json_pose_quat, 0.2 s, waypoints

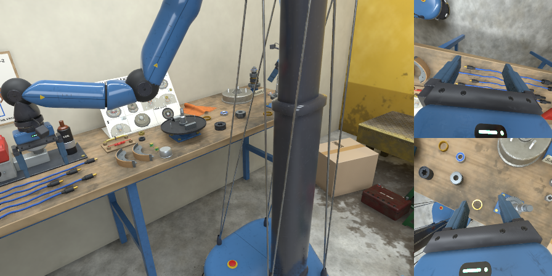R 358 -428 196, 46 28 -84, 52 -85 0, 67. L 242 704 181, 0 0 -100, 0 100 0, 94. Base. Camera -630 731 569, 74 -52 -43, -61 -79 -8
{"right": {"position": [0.358, -0.428, 0.196], "rotation": [0.075, -0.924, -0.260, -0.269], "gripper": 0.067}, "left": {"position": [0.242, 0.704, 0.181], "rotation": [0.000, 0.000, -1.000, 0.000], "gripper": 0.094}, "base": [0.000, 0.000, 0.000]}

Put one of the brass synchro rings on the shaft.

{"right": {"position": [0.352, -0.405, 0.148], "rotation": [0.099, -0.903, -0.318, -0.273]}, "left": {"position": [0.242, 0.703, 0.181]}, "base": [0.000, 0.000, 0.001]}
